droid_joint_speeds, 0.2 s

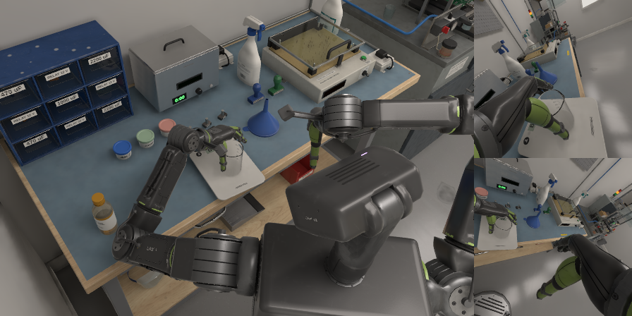R joints 134 13 -90 110 -82 90 -84, 360 37 317, 0 0 -100, 100 0 0, 96, tips 15 -12 123, 21 106 124, 4 106 125, -13 107 122, -28 104 102. L joints 25 45 -8 110 70 -71 2, 499 235 95, 10 -34 -93, -87 42 -25, 96, tips 15 10 123, 21 -103 125, 4 -103 125, -13 -104 122, -27 -101 104. Torso joints 442. Camera -297 184 1004, 65 3 -76, 10 -99 5

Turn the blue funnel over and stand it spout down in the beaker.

[0.00, 0.00, 0.00, 0.00, 0.00, 0.00, 0.00, 0.00, 0.000, 0.000, 0.000, 0.000, 0.000, 0.000, 0.000, 0.000, 0.000, 0.000, 0.000, 0.000, 0.000, 0.000, 0.000, 0.11, 0.05, 0.02, 0.04, 0.06, -0.11, 0.09, 0.00, 0.000, 0.000, 0.000, 0.000, 0.000, 0.000, 0.000, 0.000, 0.000, 0.000, 0.000, 0.000, 0.000, 0.000, 0.000, 0.000]
